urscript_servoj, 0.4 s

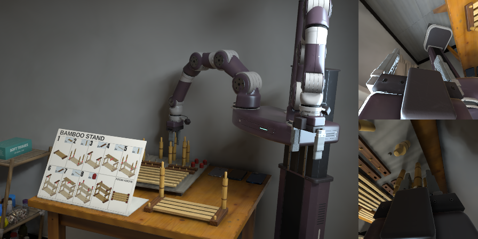R joints 73 54 30 67 0 29 -14, 192 -620 120, 0 0 -100, -86 -51 0, 40. L joints 51 1 14 143 0 22 -51, 193 352 333, 1 1 -100, 1 -100 -1, 94. Torso joints 845. Base. Camera 1201 1410 695, -44 -87 -19, -89 44 5
servoj([1.2746, 0.9379, 0.5250, 1.1763, 0.0003, 0.5045, -0.2407]) # right
rq_move(147) # right
servoj([0.8938, 0.0093, 0.2378, 2.5026, 0.0032, 0.3825, -0.8886]) # left
rq_move(0) # left
set_torso([0.845])
set_base([0.000, 0.000, 0.0000])

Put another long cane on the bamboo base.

servoj([1.2747, 0.9379, 0.5244, 1.1762, 0.0006, 0.5056, -0.2410]) # right
rq_move(255) # right
servoj([0.8934, 0.0091, 0.2379, 2.5028, 0.0026, 0.3824, -0.8877]) # left
set_base([0.000, 0.000, 0.0002])
